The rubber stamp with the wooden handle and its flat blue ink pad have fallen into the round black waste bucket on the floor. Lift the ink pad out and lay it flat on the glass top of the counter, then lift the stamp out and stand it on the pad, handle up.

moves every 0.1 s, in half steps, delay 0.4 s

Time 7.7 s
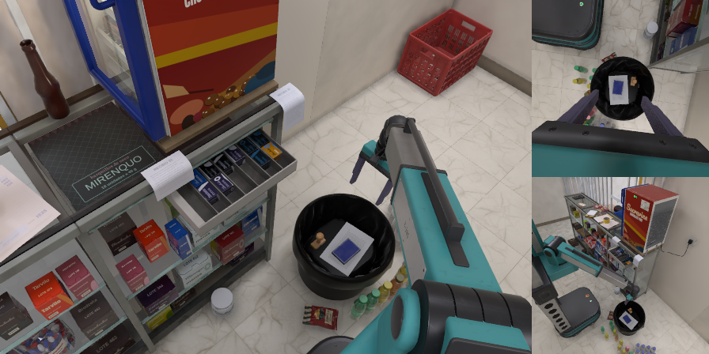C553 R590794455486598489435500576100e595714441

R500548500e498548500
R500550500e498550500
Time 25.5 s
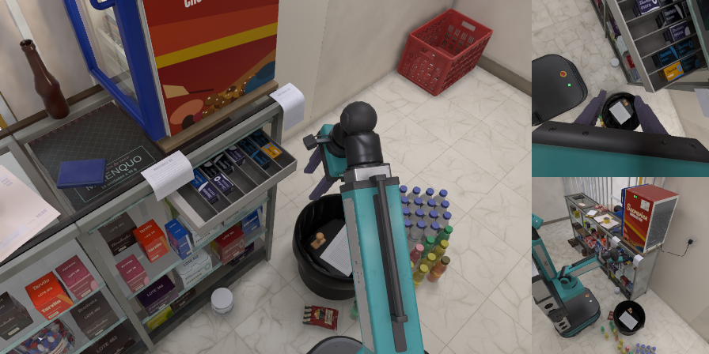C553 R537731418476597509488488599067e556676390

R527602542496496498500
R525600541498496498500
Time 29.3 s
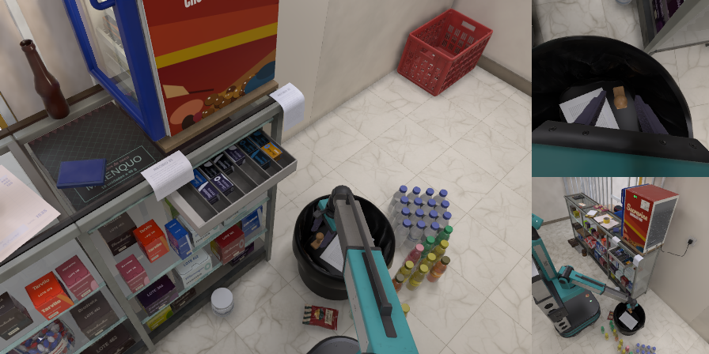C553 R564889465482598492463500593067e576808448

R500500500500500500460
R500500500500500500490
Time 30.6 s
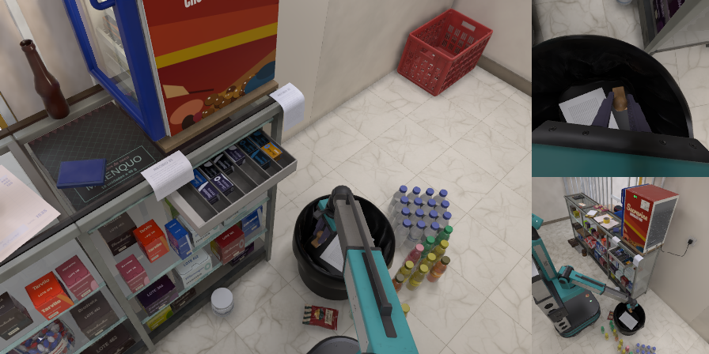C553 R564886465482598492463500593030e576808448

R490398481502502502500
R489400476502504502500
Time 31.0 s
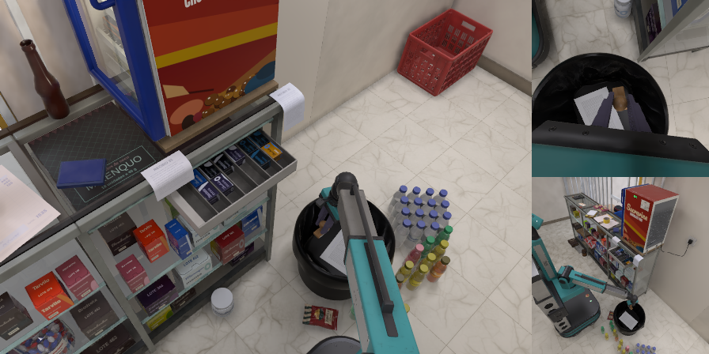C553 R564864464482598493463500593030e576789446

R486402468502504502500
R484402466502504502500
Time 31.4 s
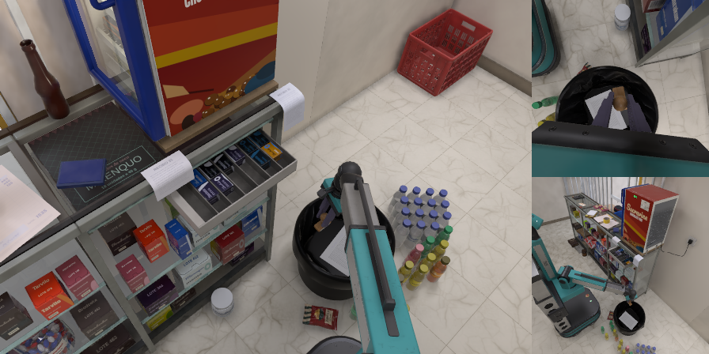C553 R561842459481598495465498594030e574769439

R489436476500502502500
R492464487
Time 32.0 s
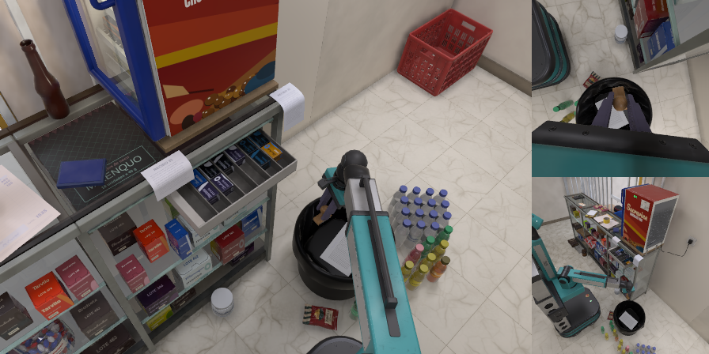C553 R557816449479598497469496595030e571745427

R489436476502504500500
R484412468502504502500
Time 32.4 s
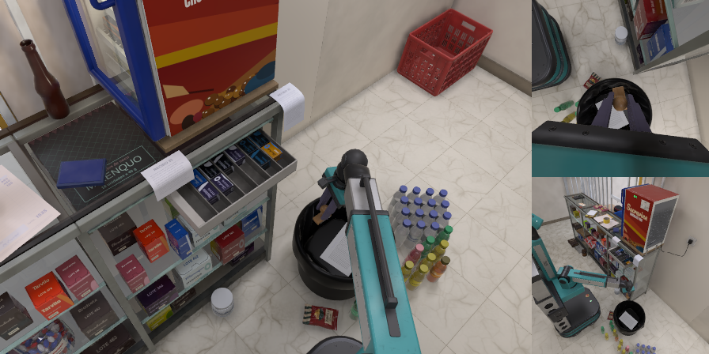C553 R557815449478598497469496595030e571744426

R477396461502506502500
R474396463501506504500
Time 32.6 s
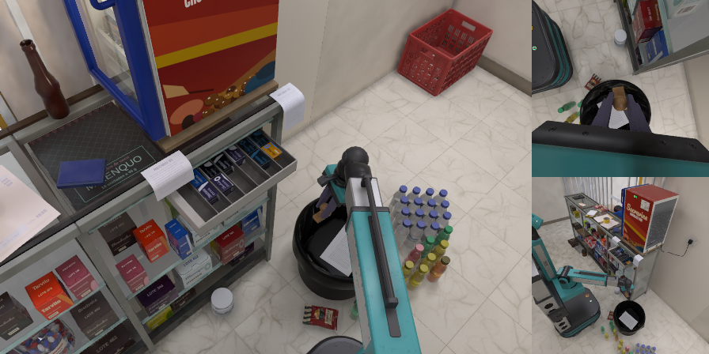C553 R555806446478598499471495596030e570738423

R472396462502504502500
R472396464502504502500
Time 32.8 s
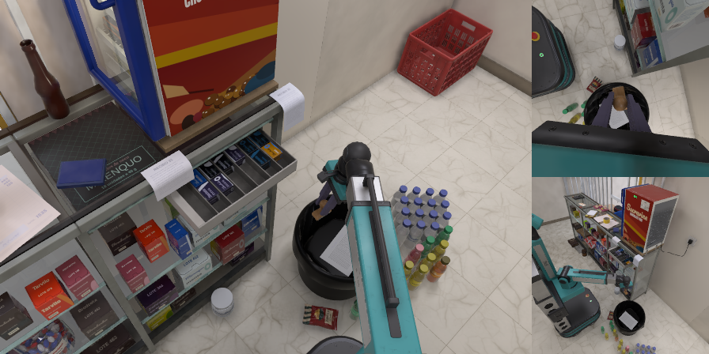C553 R553795442478597500472494596030e569730418

R470398464502506502500
R468398464501506504500
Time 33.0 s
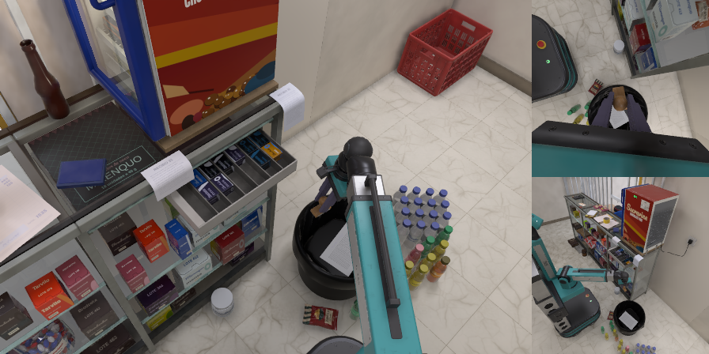C553 R550784438477597502475492596030e567721413

R466398464501506504500
R466398466502506502500
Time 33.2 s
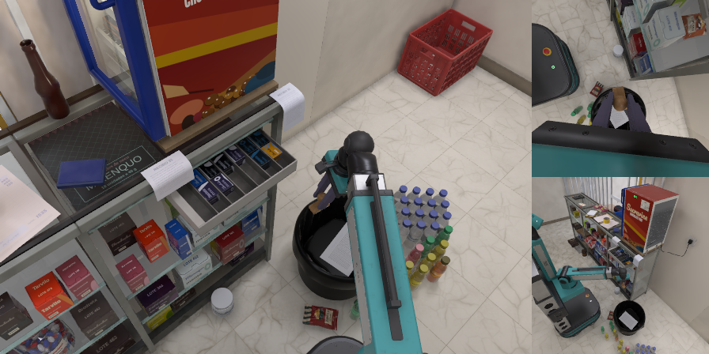C553 R547773434476597503476491597030e565712408

R462398463502506502500
R460400463501506504500
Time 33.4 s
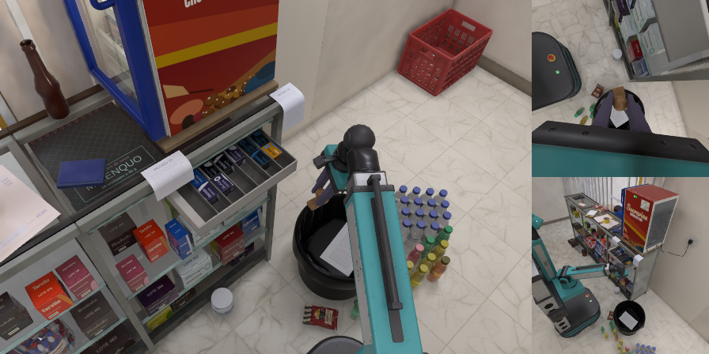C553 R544762430476597505479490597030e563703404

R456404462503506504500
R451406460503506504500
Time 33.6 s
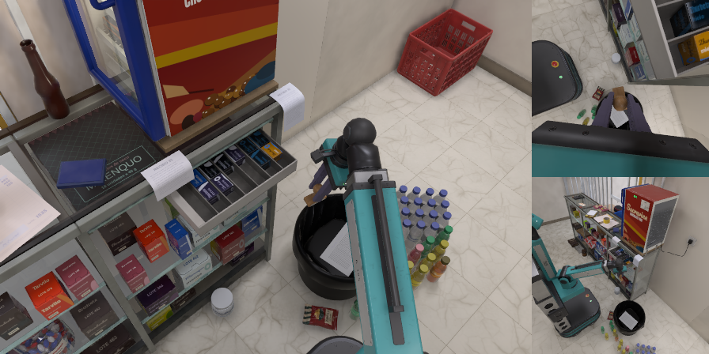C553 R541751426475597506481489598030e561694399

R445410457503506504500
R437418456505506505500
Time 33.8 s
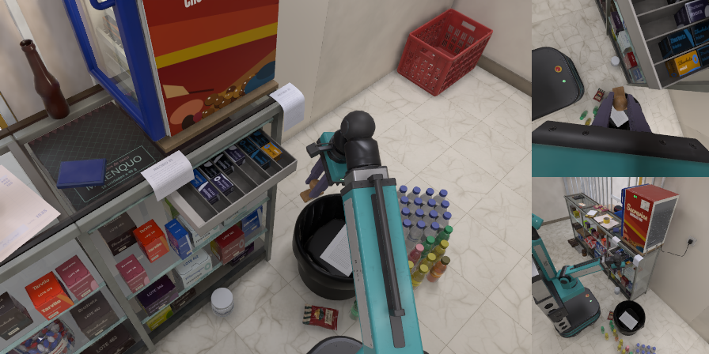C553 R537740422474596508483488598030e558685395

R427426457505508505500
R419434458503508504500
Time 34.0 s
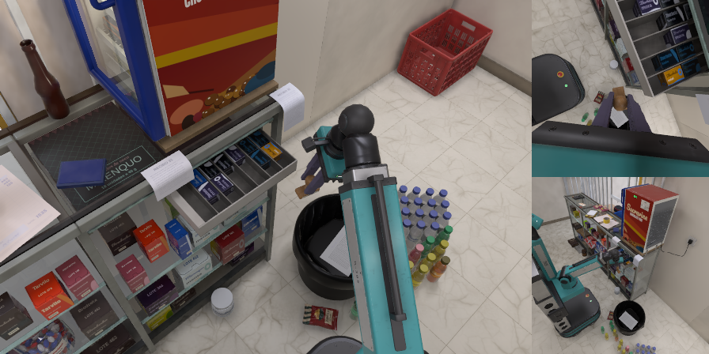C553 R532730418473596510486486598030e555677390

R410442463503508506500
R403448466501508504500
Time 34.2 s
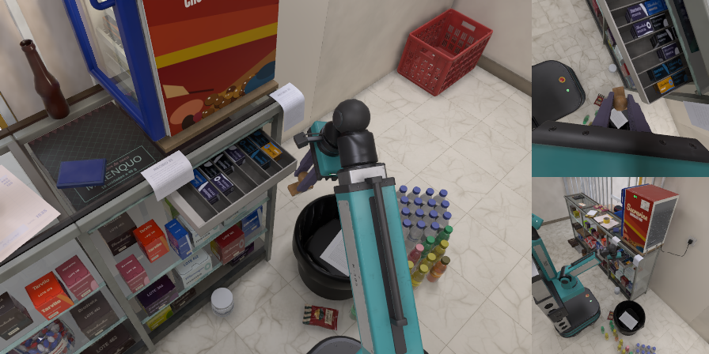C553 R526720413472595513489484598030e551669385

R401452468500508504500
R401454468498506502500
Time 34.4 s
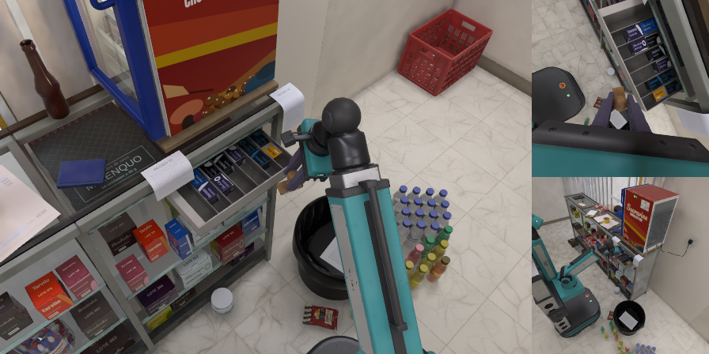C553 R518713408472595516492481598030e545663380

R399456470498506502500
R399458471498508502500
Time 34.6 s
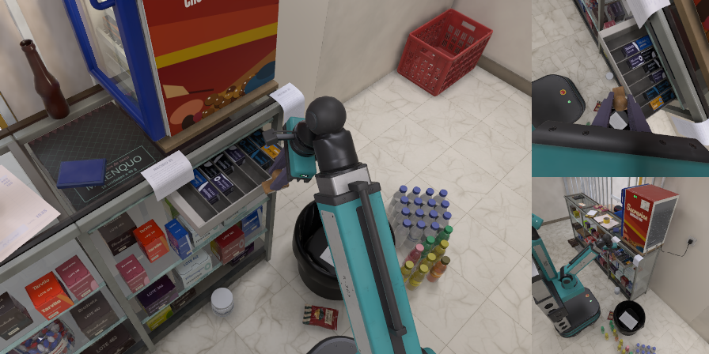C553 R508707404471594518495480598030e538658375

R399458471496508501500
R396460473496506501500
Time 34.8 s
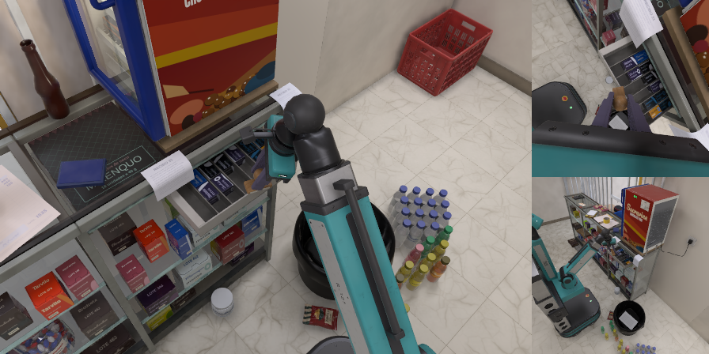C553 R497702401471594518498480598030e529654372

R396462475496506501500
R396464475496508500500
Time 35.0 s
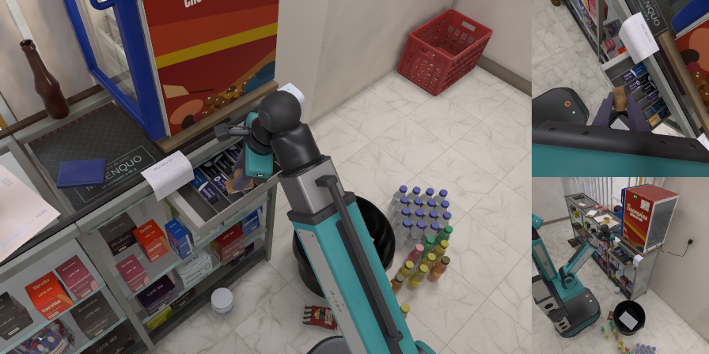C553 R486697397472594518501481598030e519649370

R396466479494508499500
R391470483494506499500
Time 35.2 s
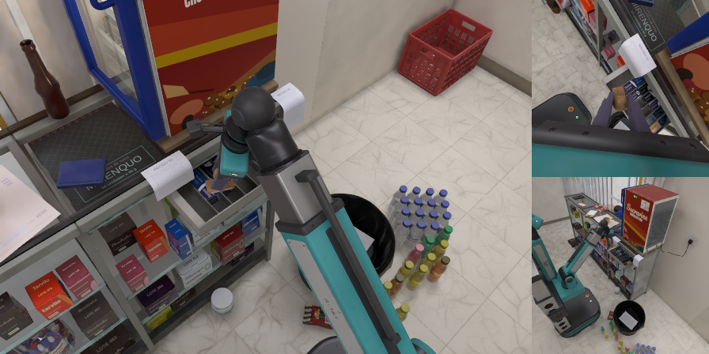C553 R476693394473595518504483598030e509644368

R391472487494506499500
R390476491494508499500
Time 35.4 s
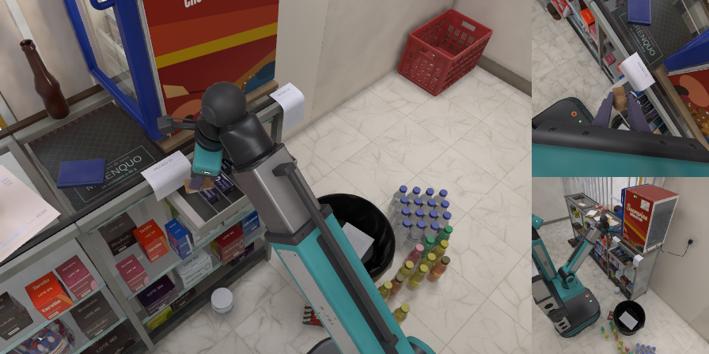C553 R464689392473595517506484599030e499640367

R389482499494508499500
R390488511492508497500
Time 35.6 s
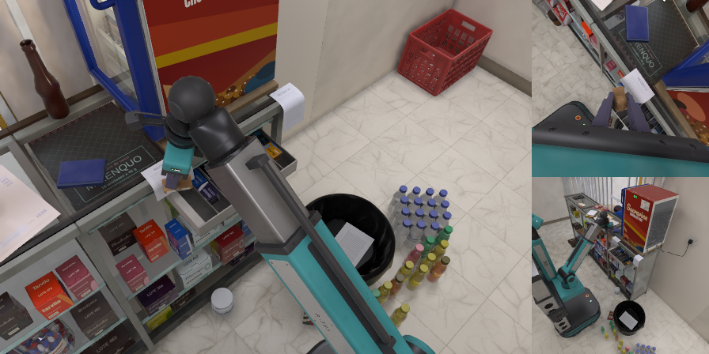C553 R453685389475595516509486599030e488636366

R393490521490508497500
R397496536490506499500
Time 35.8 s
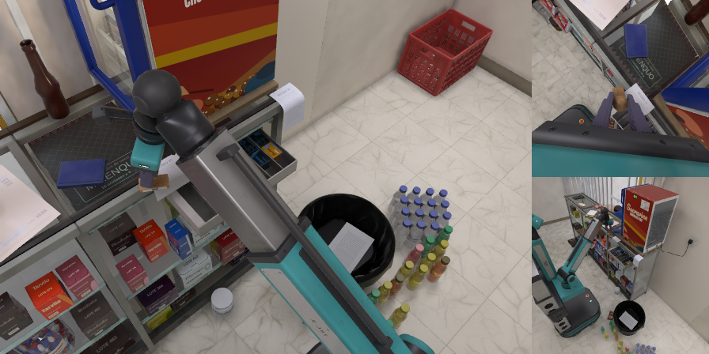C553 R441682388476596514512488599030e476632367

R404500547490506501500
R421506549492506501500
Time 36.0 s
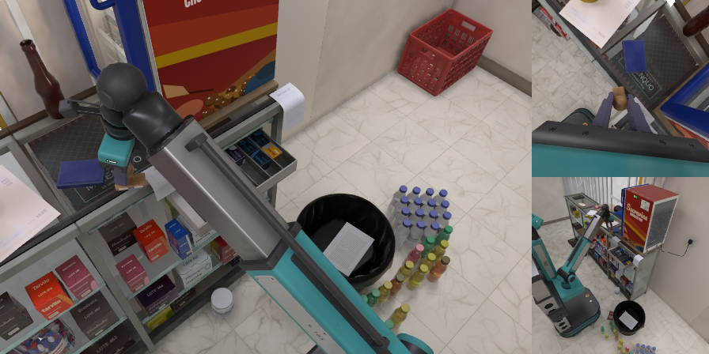C553 R429681388478597513515490598030e464629368

R441510541494504499500
R465518526496502500500
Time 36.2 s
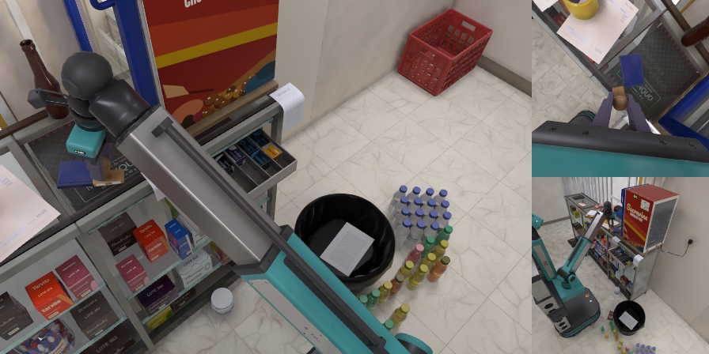C553 R418680391480597510518494598030e452627372

R482522514
R493520505
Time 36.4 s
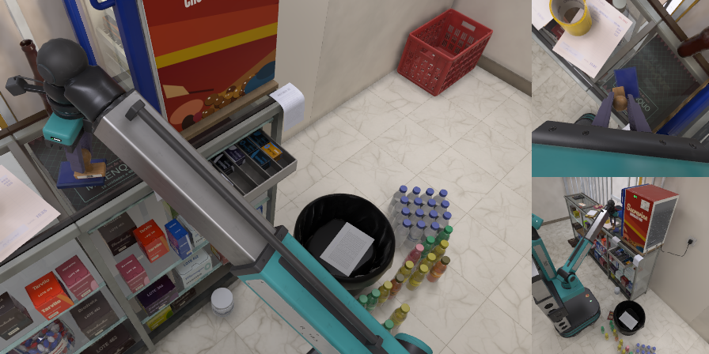C553 R408680396480598506520498598030e441626379

R500514500
R502508498
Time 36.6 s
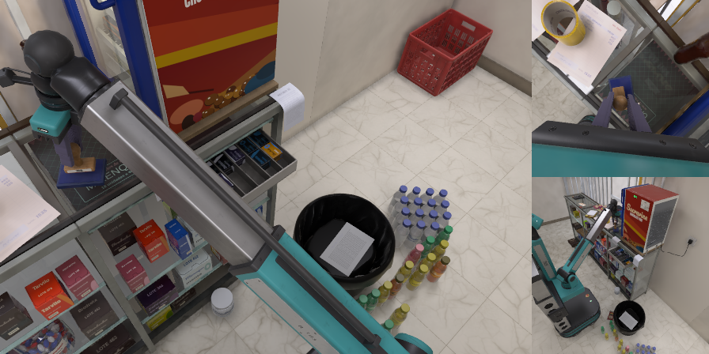C553 R402681400481598504521500598030e434626385

R500504500
hold
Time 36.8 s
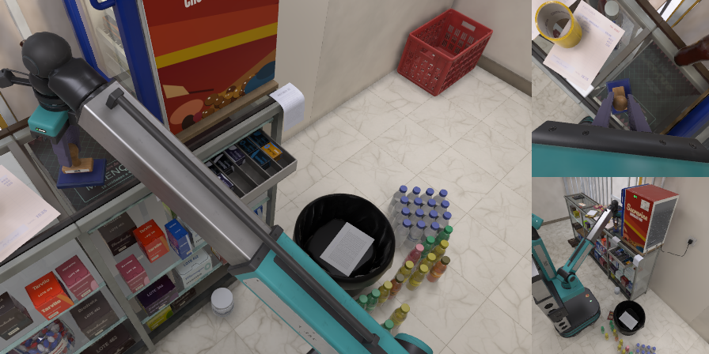C553 R401684402481598504521500598030e432628387

R500500500
hold
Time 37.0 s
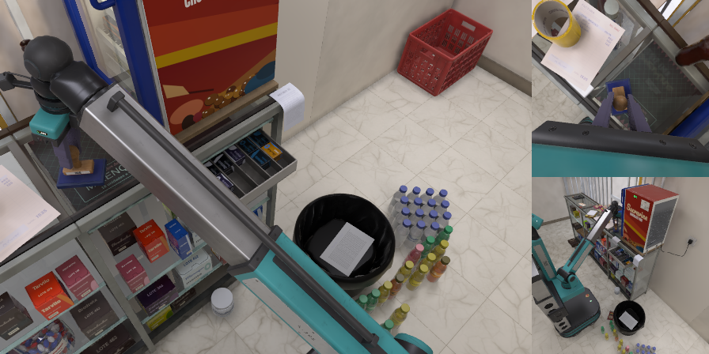C553 R401685401481598504521500598030e432630387

hold
hold
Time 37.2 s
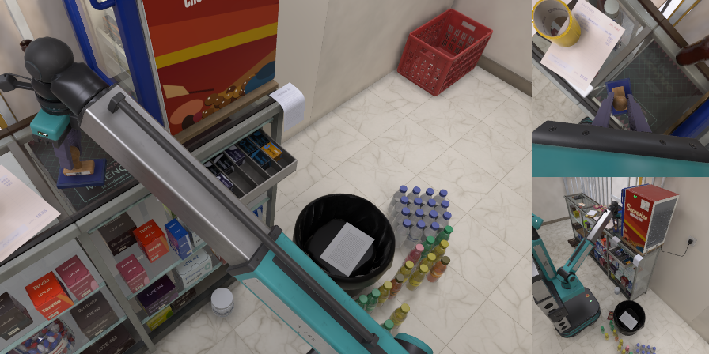C553 R401686401481598504521500598030e432630387

R500502500
R500504500
R500506500
R500508500
R500508500
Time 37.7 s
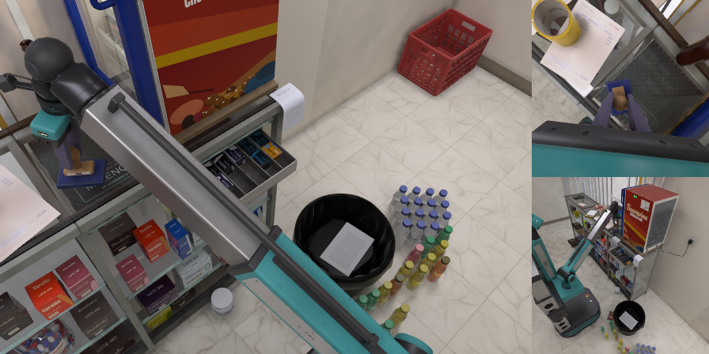C553 R401686401481598504521500598030e432630387

R500500500
hold
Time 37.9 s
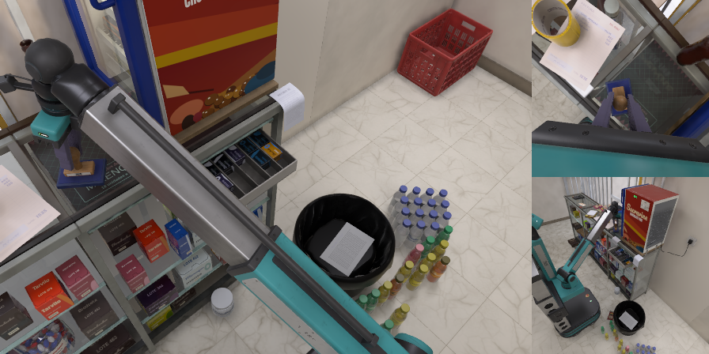C553 R401686401481598504521500598030e432631387

hold
hold
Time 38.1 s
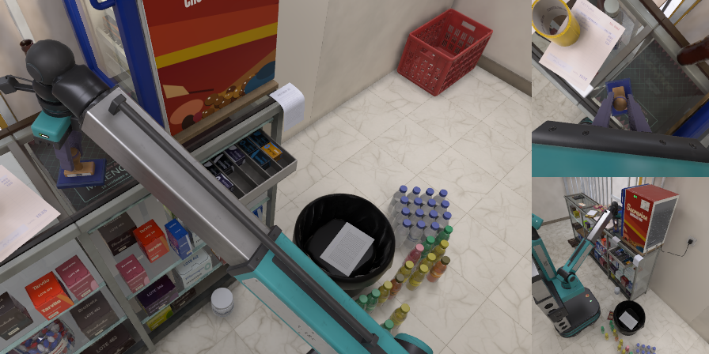C553 R401687401480598504521500598030e433631387

hold
hold
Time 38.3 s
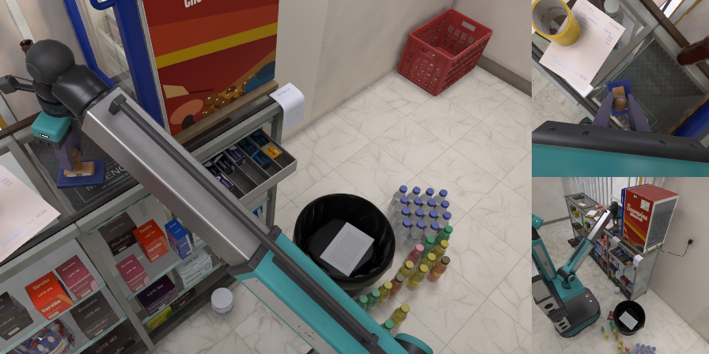C553 R401687401481598504521500598030e433631387

R500500500500500500536
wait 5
R500496500
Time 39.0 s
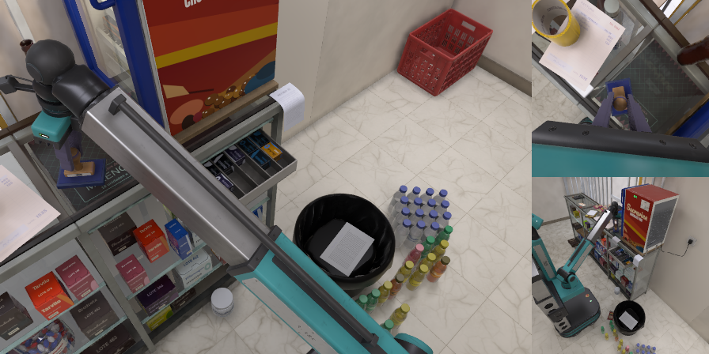C553 R401687401480598504521500598030e433631387

R504482500
R510466497
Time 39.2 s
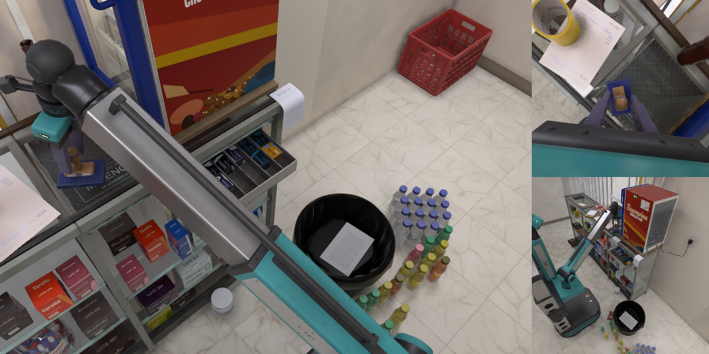C553 R401687401480598504521500598057e433631387

R522446489504502500500
R529434477508502503500
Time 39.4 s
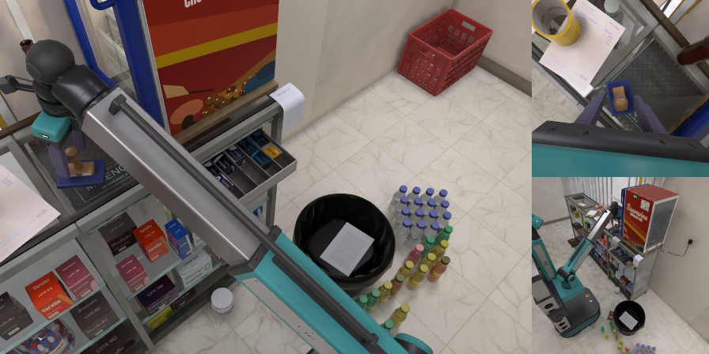C553 R401687401481598504521500598066e433631387

R527428457507500505500
R523428440507500507500
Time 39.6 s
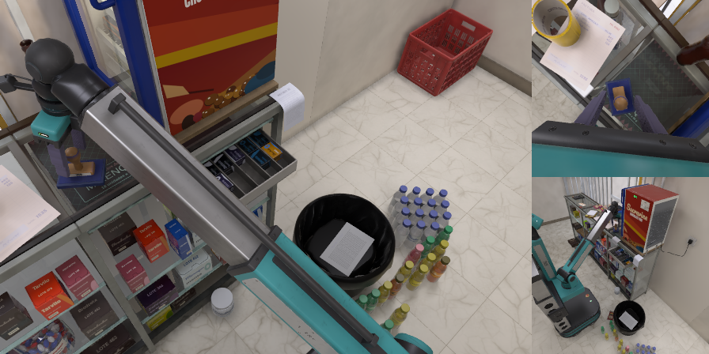C553 R401685401481598504521500598066e433630387

R516436437507502507500
R511448443507500507500
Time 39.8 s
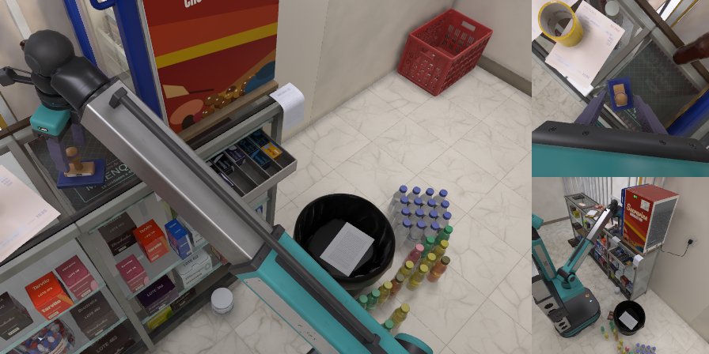C553 R403680400480598505522499598066e435625385

R507464457505500505500
R506474468503500504500
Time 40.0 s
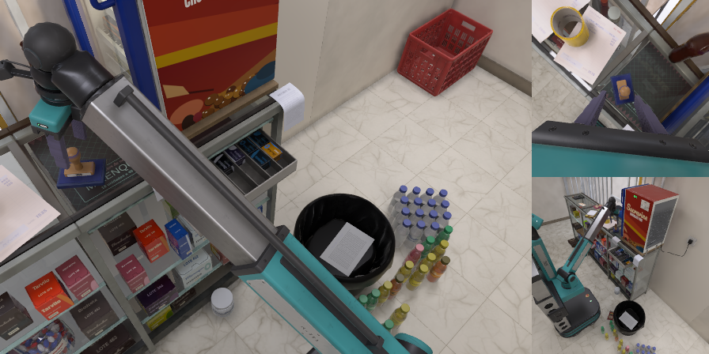C553 R406672396478597508522496598066e439619379

R502486484
hold
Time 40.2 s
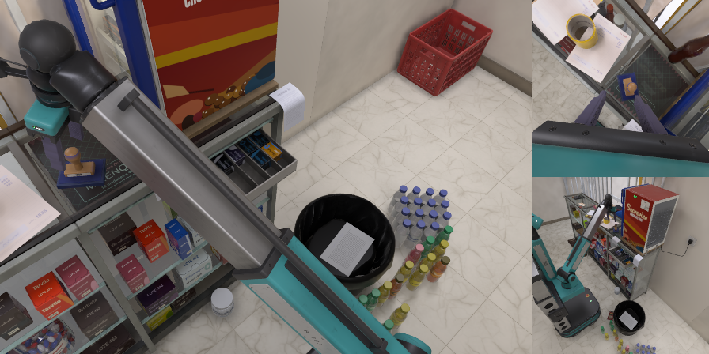C553 R408665389476596511523494597066e442613371

hold
hold
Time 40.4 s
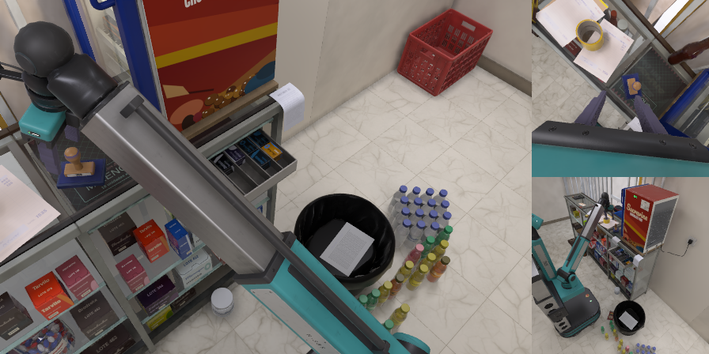C553 R409661384474595514523492597066e444610365

hold
hold
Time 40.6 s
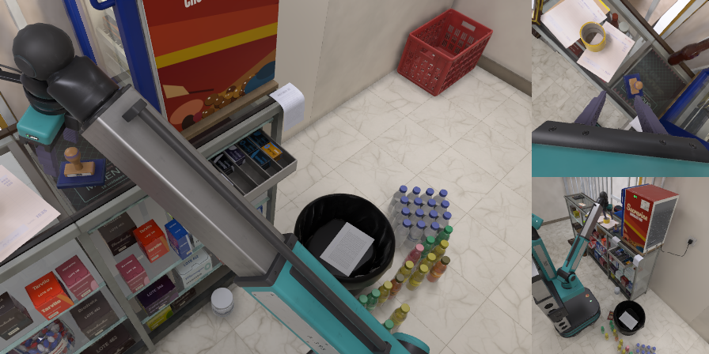C553 R410659382473595515523492597066e445609363

hold
hold
